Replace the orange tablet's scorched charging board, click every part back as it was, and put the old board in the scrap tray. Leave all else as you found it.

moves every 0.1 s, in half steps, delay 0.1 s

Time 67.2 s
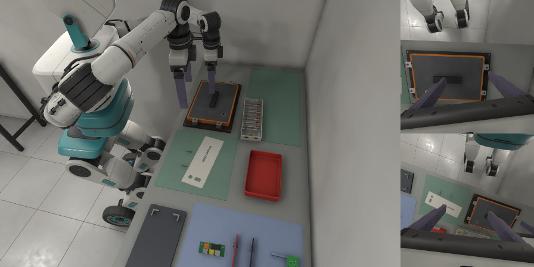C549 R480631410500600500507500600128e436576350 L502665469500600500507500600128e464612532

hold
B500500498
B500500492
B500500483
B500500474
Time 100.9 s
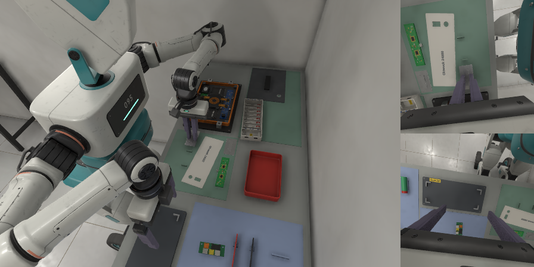C549 R466657312501600500525500597128e408597265 L481677399500600500403500525013e505612470

L501512502
L501506502
L500502500500500500510
L500500500500500500504
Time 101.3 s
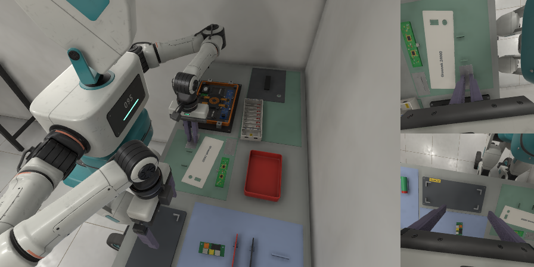C549 R466657312501600500525500597128e408597265 L481680399500600500403500525013e505614470

hold
L500500500
hold
hold
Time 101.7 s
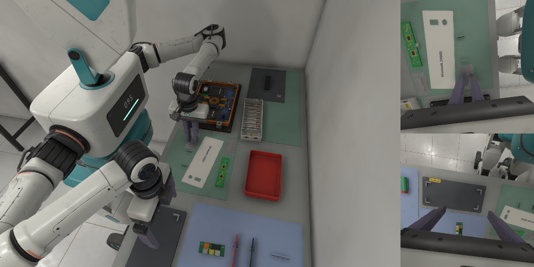C549 R466657312501600500525500597128e408597265 L481680399500600500403500525017e505614470

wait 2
L500484500
L501468504500500500540
L507458519500500500540
L517454539500500500540
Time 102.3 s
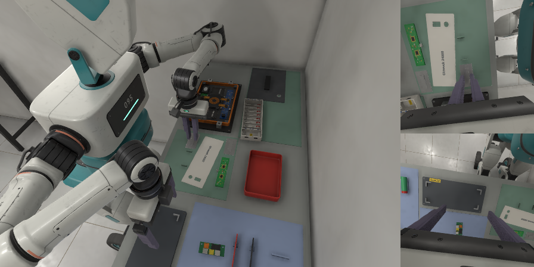C549 R466657312501600500525499597128e408597265 L482674401500600500403500525017e504611472

L529458565500500500540
L537466585500500500535
L541480594
L542492596e442510597
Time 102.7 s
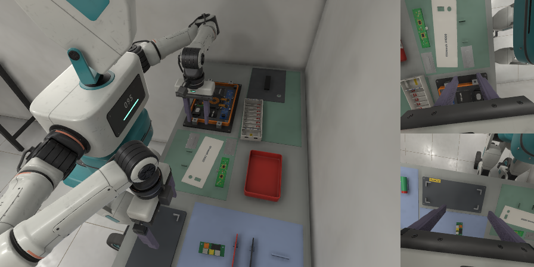C549 R466657312501600500525499597128e408597264 L488667415500600499403501525057e499611487

L541500594
L541502594
L541506594
L540508590
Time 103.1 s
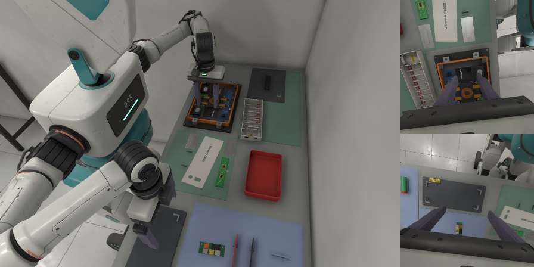C549 R466657312501600500525499597128e408597264 L497667436500600499403500525058e485614507

L531520572
L520532550
L511534526
L504526507
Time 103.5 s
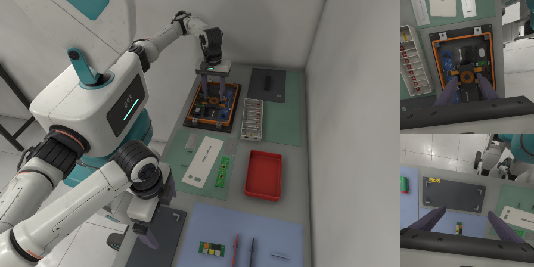C549 R466657312501600500525499597128e408597264 L503672450500600499403500525058e473619518

L499518498502500499500
L499514498
L500508500
hold
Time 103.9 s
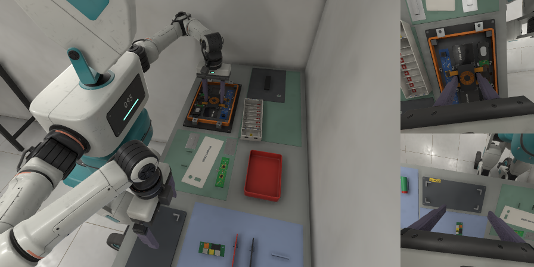C549 R466657312501600500525500597128e408597264 L503676451500600500403500525058e473620518

hold
L500500500500500500460
L500500500500500500460
L500500500500500500460
hold
L500500500500500500490
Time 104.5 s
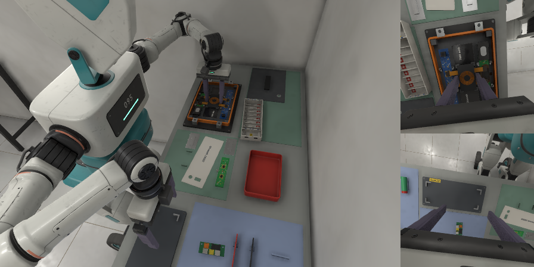C549 R466657312501600500525500597128e408597264 L503676451500600500403500525049e473620518

L500500500500500500490
L500500500500500500490
L500494500
L500488500
L500484500
L504480499
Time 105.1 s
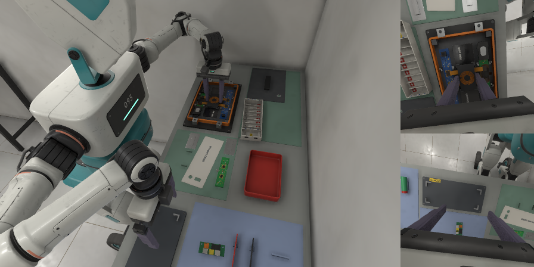C549 R466657312501600500525500597128e408597264 L503674451500600500403500525049e473620518

L517470495
L535462490
L558472486e537486471
L578488480e542484465
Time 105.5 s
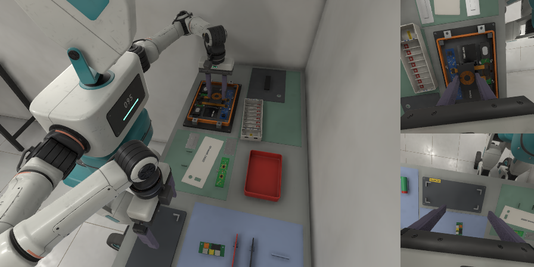C549 R466657312501600500525500597128e408597264 L507668450500600500403500525049e476618516

L587496477e545490460
L590496479
L588498479
L588500479
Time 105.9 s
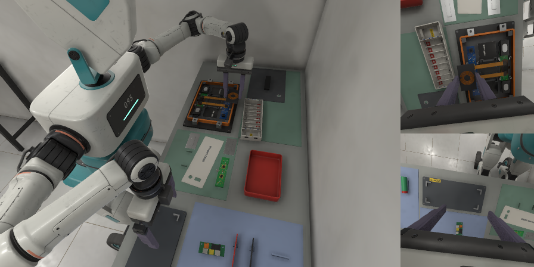C549 R466657312501600500525500597128e408597265 L526666445499600500403499525049e486616506

L588502479
L588502479
L590504479
L590508479
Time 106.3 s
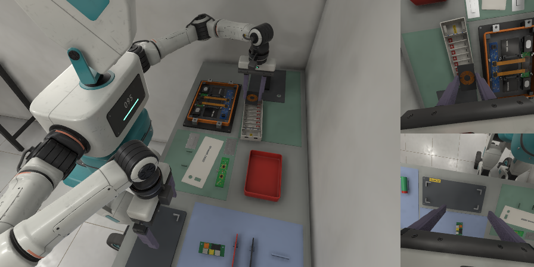C549 R466657312501600500525500597128e408597265 L545666440498600500403499525049e496615494

L588524479
L584538480
L568546485
L547546489
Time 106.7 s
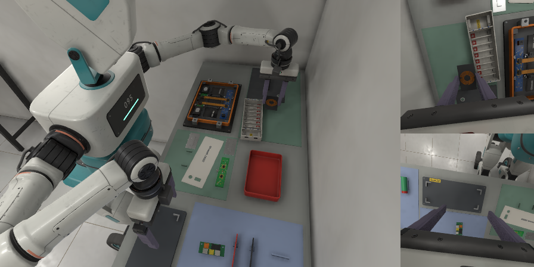C549 R466657312501600500525500597128e408597265 L564670435498600500403498525049e504615477

L526538495
L510528499
L502518499
L500512500
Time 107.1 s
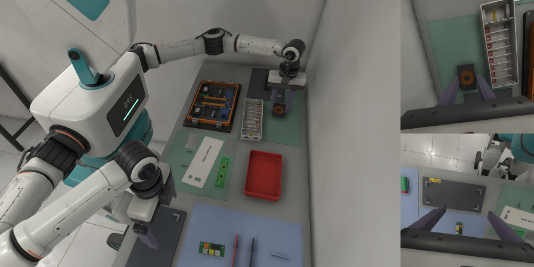C549 R466657312501600500525500597128e408597265 L570679434499600500403499525049e506619471

L498508501
L498504501500500500510
L500502500500500500505
L500502500
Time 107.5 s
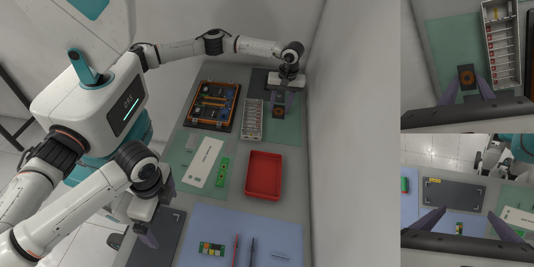C549 R466657312501600500525500597128e408597264 L570680434500600500403500525049e505619471

hold
hold
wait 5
L500482500
L498464501500498500503
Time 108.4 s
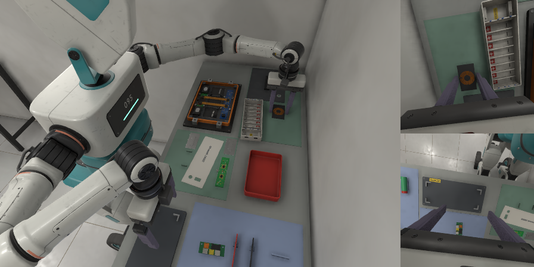C549 R466657312501600500525500597128e408597265 L570680434500600500403500525054e506619471

L494452500500484500500
L487452499500470500500
L475458501500464500500
L463468502500462500500
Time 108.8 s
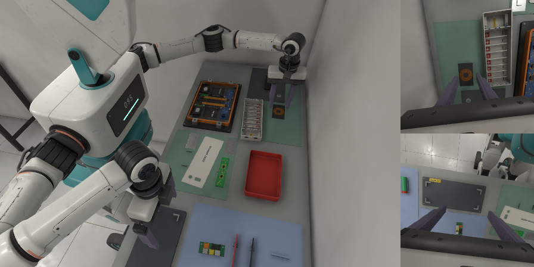C549 R466657312501600500525500597128e408597264 L569671434500600500401500513054e505615472

L449482502500464500500
L434490502498464501500e479496558
L420494502498462501500
L407496503501462502500
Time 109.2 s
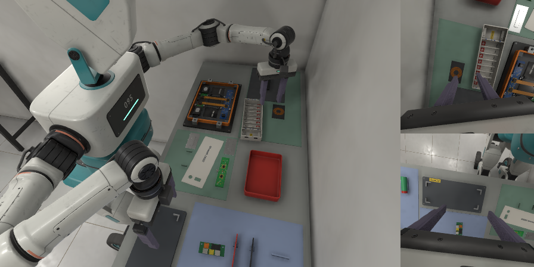C549 R466657312501600500525499597128e408597264 L558666434501600500401501485057e501614483

L399498502501464502500
L394498501499464502500
L393500503499462502500
L393500503499462504500
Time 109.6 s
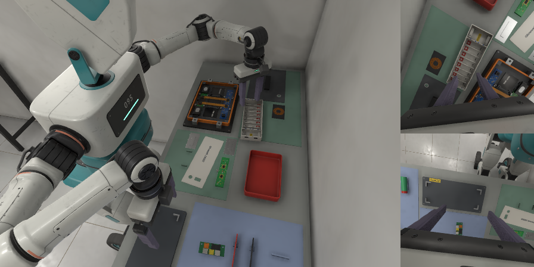C549 R466657312501600500525499597128e408597264 L536665435501600500409501458057e494615496

L392502501499464504500
L392502501499464502500e469496536
L397502502501462502500e472494533
L403502503501462502500e477494523
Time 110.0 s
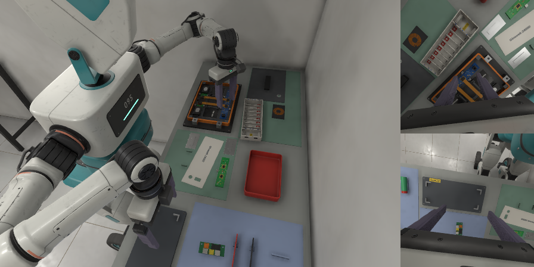C549 R466657312501600500525499597128e408597264 L512666436501600500425501434057e487615505

L415504501499462504500e482498518
L427506500499464504500e487498512
L442506500499464502500e490496507
L454508500501462502500
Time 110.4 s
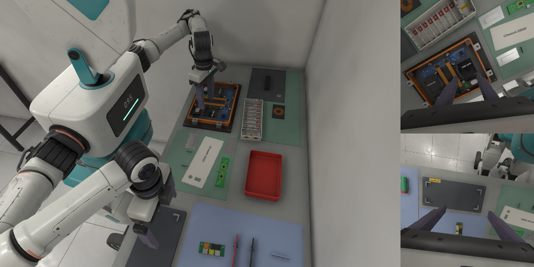C549 R466657312501600500525500597128e408597264 L493667436501600500447500415057e483614509

L471522500501462502500
L483534499499466502500
L492532500499480502500
L496526501500494500500
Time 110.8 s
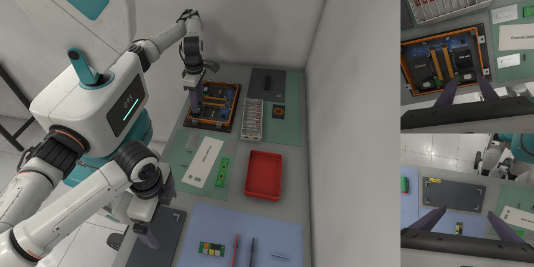C549 R466657312501600500525500597128e408597264 L486671436500600500472500404057e482615511

L500520500
L500514500500500500500
L500508500
hold
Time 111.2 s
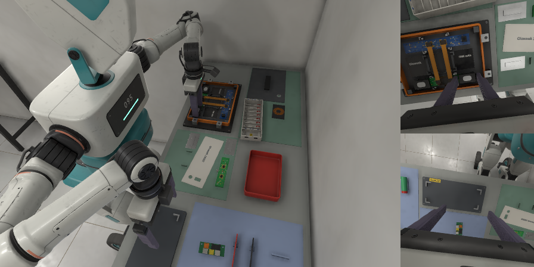C549 R466657312501600500525500597128e408597264 L485676437500600500475500403057e481617511

hold
hold
L502500499500500500460
L502500499500500500460
L500500500500500500460
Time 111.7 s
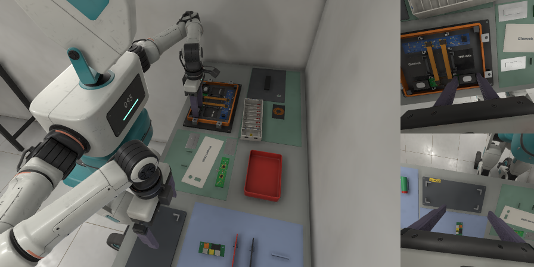C549 R466657312501600500525500597128e408597264 L486676436500600500475500403057e481617511

hold
L500500500500500500460
L500500500500500500490
L500500500500500500490
L500500500500500500490
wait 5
L500492500
L500482500
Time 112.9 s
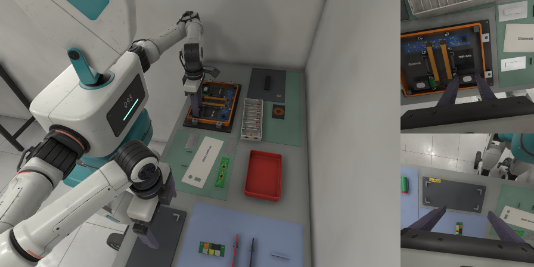C549 R466657312501600500525500597128e408597264 L486676437500600500475500403049e481617511

L500472500
L499472496
L491468484
L484466467
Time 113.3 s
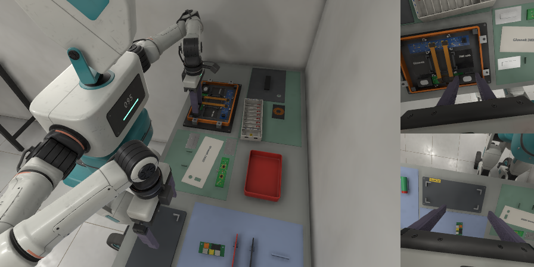C549 R466657312501600500525500597128e408597264 L485670436500600500475500403049e482615511

L476478444e547468445
L467490426
L463496419
L463502419
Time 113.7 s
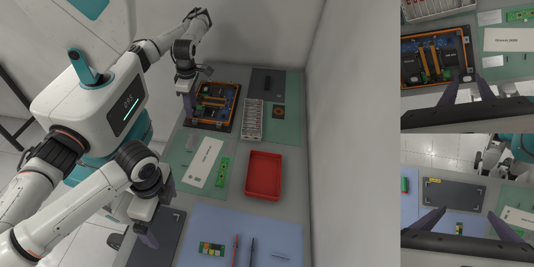C549 R466657312501600500525500597128e408597265 L479666423500600501475501403049e492609498

L463518419
L465534421
L472542437
L482544457
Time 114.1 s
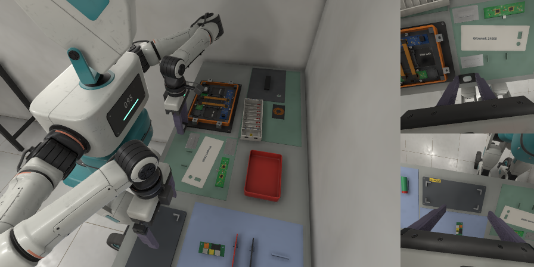C549 R466657312501600500525500597128e408597265 L471671405500600501475501403049e503605475

L490536480
L496526495e503508495
L500518500
L502512501
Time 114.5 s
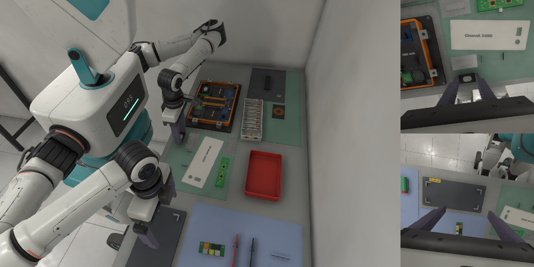C549 R466657312501600500525500597128e408597265 L469678401500600500475500403049e505608467

L500506500
L500502500500500500510
L500500500500500500504
hold
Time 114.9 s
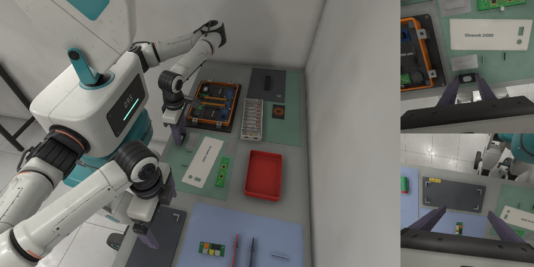C549 R466657312501600500525500597128e408597265 L470680401500600500475500403052e505609468

hold
hold
hold
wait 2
L500480500
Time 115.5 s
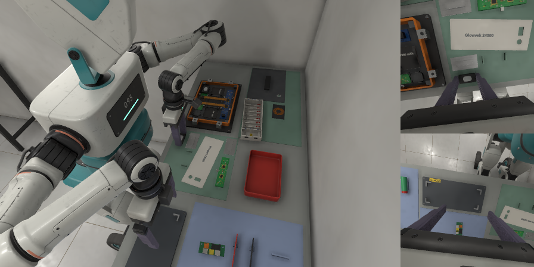C549 R466657312501600500525500597128e408597264 L470680401500600500475500403053e505609468

L501458504500500500504
L507450517
L513454538
L522464562
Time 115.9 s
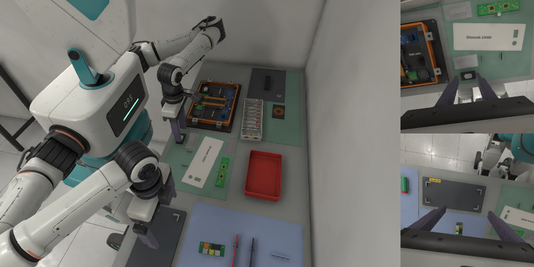C549 R466657312501600500525499597128e408597264 L470672403500600500475500403053e504606470

L530476583
L532486591
L532494591
L532498593
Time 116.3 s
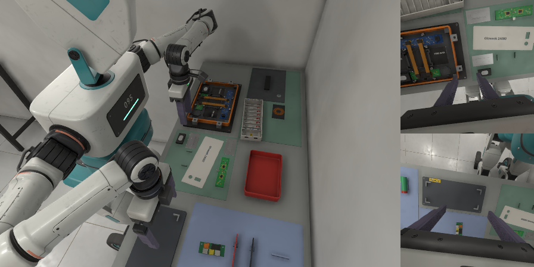C549 R466657312501600500525499597128e408597264 L476666420500600499475499403057e496607492

L532500593
L532500593
L532502593
L532504593
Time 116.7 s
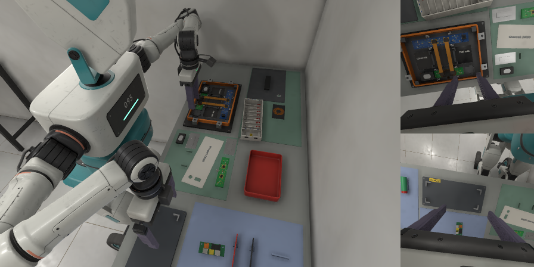C549 R466657312501600501525499597128e408597264 L483666440500600499475499403057e478615514

L534504590
L534504590
L533508588
L524524570
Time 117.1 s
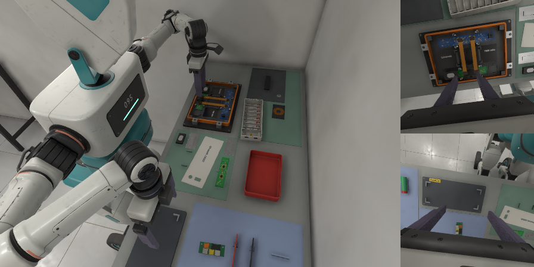C549 R466657312501600500525499597128e408597264 L491667460499600499475499403057e459620525

L516536548
L509534524
L504526507
L502520499
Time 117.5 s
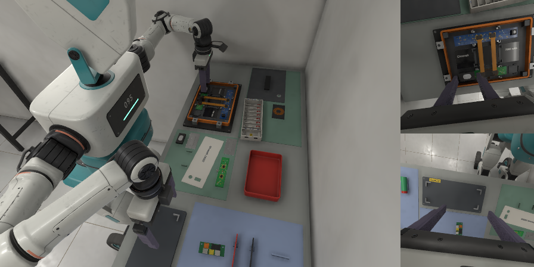C549 R466657312501600500525499597128e408597264 L494673472499600499475499403057e448622529

L499514498
hold
L500502500
hold
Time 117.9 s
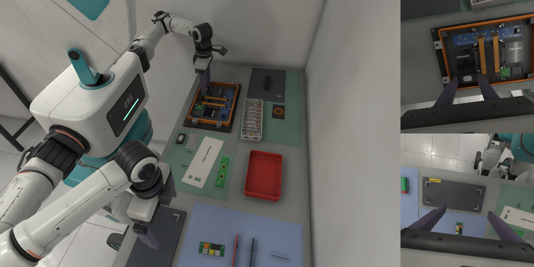C549 R466657312501600500525500597128e408597264 L494676471500600500475500403057e448622529

hold
L500500500500500500460
L500500500500500500460
L500500500500500500460
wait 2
L501500502500500500490
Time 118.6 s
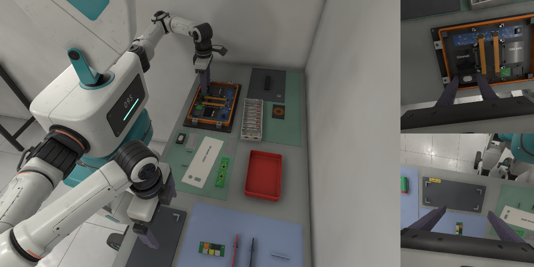C549 R466657312501600500525500597128e408597264 L494676471500600500475500403049e448622529

L501498502500500500490
L501492502500500500490
L501482502
L500476500
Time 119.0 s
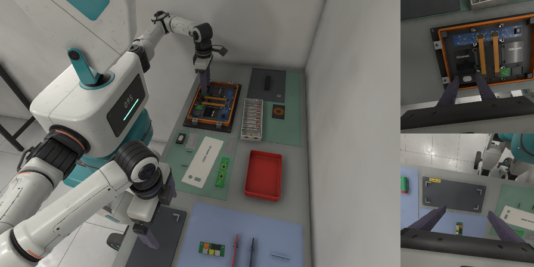C549 R466657312501600500525500597128e408597264 L495676471500600500475499403049e448622529

L501474502
L502468514
L507466531
Re500500500 L511478553e476512505
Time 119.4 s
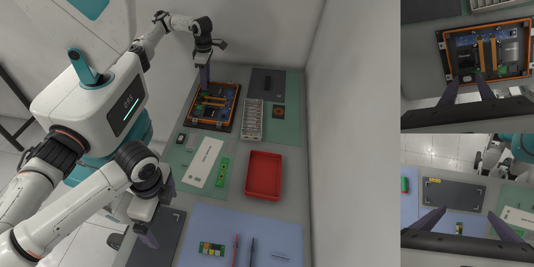C549 R466657312501600500525500597128e408597265 L495669473500600500475500403049e448621529

L513492569
L515498575502500499500
L514504577
L515520577
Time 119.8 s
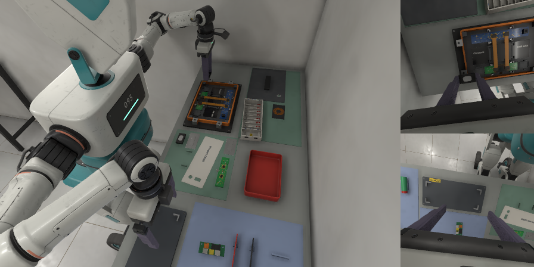C549 R466657312501600500525499597128e408597265 L498666487499600499475499403049e441624530

L515536575
L511544559
L507542540
L504534520e487508499
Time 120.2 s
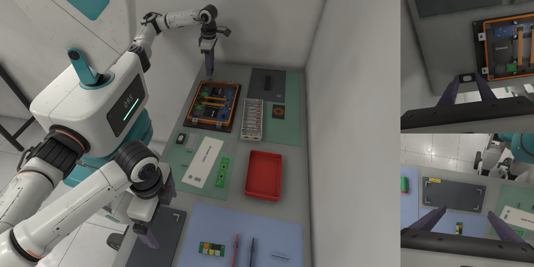C549 R466657312501600500525499597128e408597264 L501673502499600499475499403049e434624531

L502526506
L502518499
L499514498
hold
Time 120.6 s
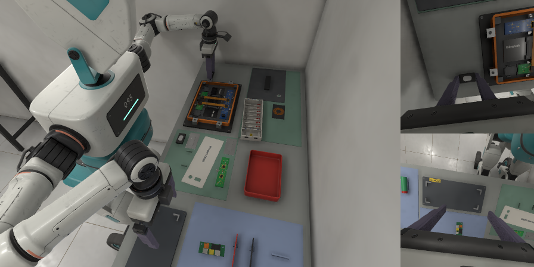C549 R466657312501600500525499597128e408597264 L501679505500600500475500403049e432625531

hold
L499504498
L499502498500500500510
L499500498500500500504
hold
L500500500
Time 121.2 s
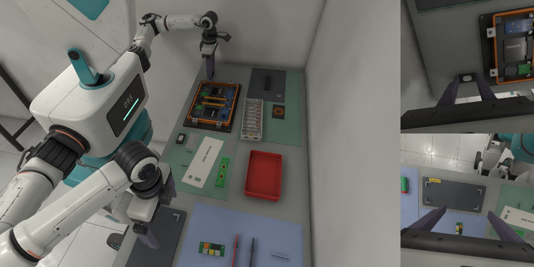C549 R466657312501600500525500597128e408597264 L501679505500600500475500403055e432625531

hold
hold
L500496500
L500482500
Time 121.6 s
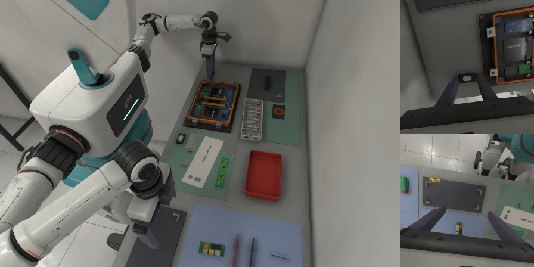C549 R466657312501600500525500597128e408597264 L501679505500600500475500403053e432625531

L499466496500500500469
L496456478
L492454457
L484462428
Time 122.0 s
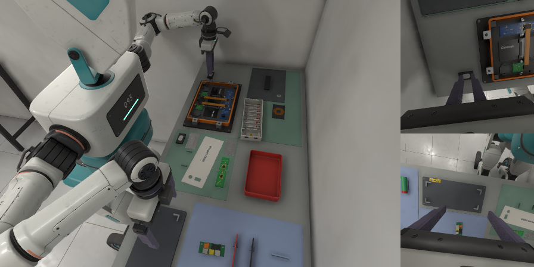C549 R466657312501600500525500597128e408597264 L501673503500600500475500403022e434625531

L479474404
L479486396
L476496394
L476504393
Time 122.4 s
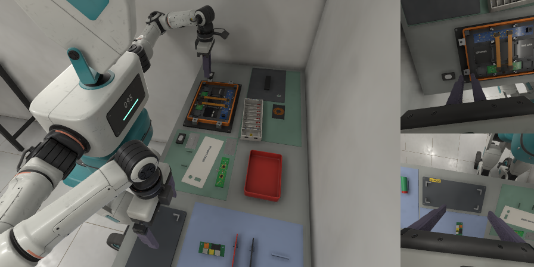C549 R466657312501600500525500597128e408597265 L497666484500600501475501403022e442623530

L477508396
L483522418
L488536443
L494538471
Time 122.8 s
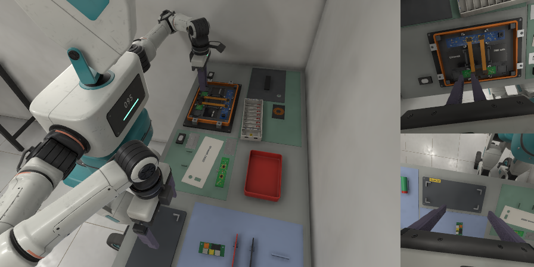C549 R466657312501600500525500597128e408597265 L492669463500600501475501403022e457620526

L500532492
L500522500
L500516500
L500508500
